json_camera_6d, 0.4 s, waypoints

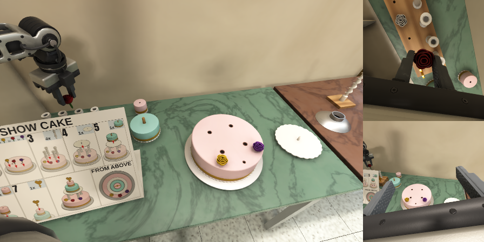R 360 -12 34, -36 -55 75, 89 -44 11, 110. L -377 -77 558, -23 60 77, 38 -67 64, 32. Base. Head 18 46. Camera 573, 0 -69 -72
{"right": {"position": [0.360, -0.012, 0.034], "rotation": [-0.264, -0.712, -0.651, 0.893, -0.435, 0.113], "gripper": 0.110}, "left": {"position": [-0.377, -0.077, 0.558], "rotation": [-0.896, -0.437, 0.079, 0.383, -0.669, 0.637], "gripper": 0.032}, "base": [0.000, 0.000, 0.000], "head": [0.315, 0.806]}

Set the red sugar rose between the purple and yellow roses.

{"right": {"position": [0.360, -0.011, 0.034], "rotation": [-0.264, -0.712, -0.651, 0.893, -0.435, 0.113], "gripper": 0.110}, "left": {"position": [-0.224, -0.104, 0.565], "rotation": [-0.680, -0.668, 0.302, 0.713, -0.507, 0.484], "gripper": 0.025}, "base": [0.000, 0.000, 0.000], "head": [0.313, 0.805]}
